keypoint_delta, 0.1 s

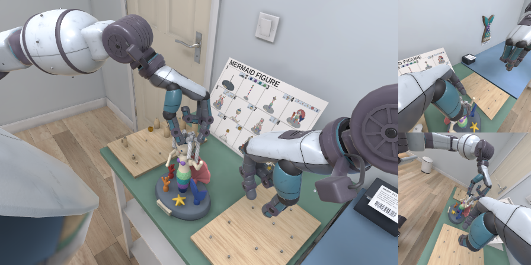R 133 337 268, 1 100 -2, -52 2 86, 8, tips 21 38 153, 23 78 155, 9 54 92. L 7 359 458, 12 91 -41, -95 -1 -31, 14, tips 22 -34 153, 23 -83 154, 9 -55 84. Camera 609, 5 60 80, 100 -8 0

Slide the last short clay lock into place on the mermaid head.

R501501500503499496498500504t500500500i500500500m500500500 L539493499430497516454516521t499509500i499492500m500499506
